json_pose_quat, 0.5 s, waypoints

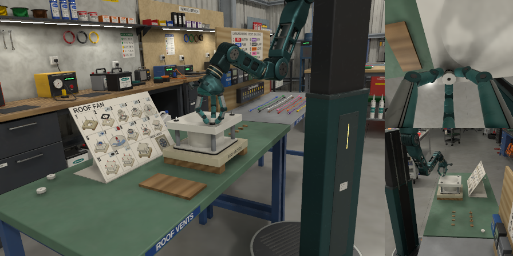R 30 483 992, 0 0 -100, -18 -98 0, 27, tips 0 -21 152, 19 11 152, -20 11 152. Base. Camera -839 1012 1233, 86 -44 -26, -47 -88 -6
{"arm": {"position": [0.030, 0.483, 0.992], "rotation": [0.001, 0.996, -0.089, 0.001], "gripper": 0.027, "thumb": [0.000, -0.021, 0.152], "index": [0.019, 0.011, 0.152], "middle": [-0.020, 0.011, 0.152]}, "base": [0.000, 0.000, 0.000]}

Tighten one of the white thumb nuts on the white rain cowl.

{"arm": {"position": [0.029, 0.483, 0.992], "rotation": [0.002, 0.817, -0.577, 0.002], "gripper": 0.008, "thumb": [0.000, 0.007, 0.136], "index": [-0.014, -0.008, 0.127], "middle": [0.013, -0.008, 0.128]}}
